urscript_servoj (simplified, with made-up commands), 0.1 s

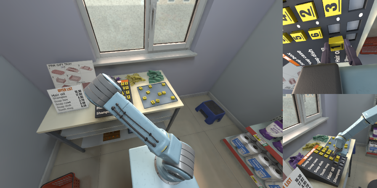R joints -53 49 -34 99 29 35 77, 571 270 98, 25 0 -97, -97 -6 -25, 32. Torso joints 523. Camera 18 168 731, 67 -14 -73, -21 -98 0
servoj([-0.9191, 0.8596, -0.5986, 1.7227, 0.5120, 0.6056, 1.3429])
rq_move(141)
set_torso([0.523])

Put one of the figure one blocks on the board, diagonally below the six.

servoj([-0.9481, 0.9038, -0.6119, 1.6906, 0.5507, 0.5933, 1.4158])
rq_move(255)
